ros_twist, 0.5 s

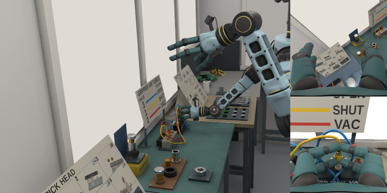R 640 -316 104, 100 3 -8, 3 -100 1, 0, tips 19 -5 109, 19 8 110, -19 9 108, -19 -9 108. L 393 439 559, 85 -21 -48, -43 -80 -41, 112, tips 19 66 131, 19 -66 131, -19 -66 131, -19 66 131. Base. Camera 147 1458 737, 35 -90 -27, -94 -34 -7

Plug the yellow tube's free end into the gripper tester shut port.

right_twist: {linear: {x: 0.000, y: 0.001, z: -0.008}, angular: {x: 0.00, y: 0.00, z: 0.00}}
right_gripper: {position: 0.000}
right_thumb: {thumb_x: 0.000, thumb_y: 0.000, thumb_z: 0.000}
right_index: {index_x: 0.000, index_y: 0.000, index_z: 0.000}
right_middle: {middle_x: 0.000, middle_y: 0.000, middle_z: 0.000}
right_ring: {ring_x: 0.000, ring_y: 0.000, ring_z: 0.000}
left_twist: {linear: {x: 0.001, y: 0.000, z: 0.000}, angular: {x: 0.00, y: 0.00, z: 0.00}}
left_gripper: {position: 0.112}
left_thumb: {thumb_x: 0.000, thumb_y: 0.000, thumb_z: 0.000}
left_index: {index_x: 0.000, index_y: 0.000, index_z: 0.000}
left_middle: {middle_x: 0.000, middle_y: 0.000, middle_z: 0.000}
left_ring: {ring_x: 0.000, ring_y: 0.000, ring_z: 0.000}
cmd_vel: {linear: {x: 0.000, y: 0.000}, angular: {z: 0.000}}
